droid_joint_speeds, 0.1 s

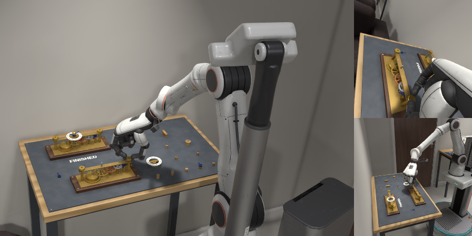R joints 17 17 113 40 43 -100, 617 -45 72, -1 1 -100, 83 56 -1, 5, tips 25 46 155, 26 82 158, 9 64 89, -14 60 80, -31 59 73. Torso joints 537. Base. Camera -537 833 1067, 63 -60 -49, -66 -75 8

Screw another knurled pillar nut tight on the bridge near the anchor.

[-0.13, -0.18, 0.25, 0.15, -0.64, 0.88, 1.00, 0.000, 0.000, 0.000, 0.000, 0.000, 0.000, 0.000, 0.000, 0.000, 0.000, 0.000, 0.000, 0.000, 0.000, 0.000, 0.000, 0.000, 0.000, 0.00]
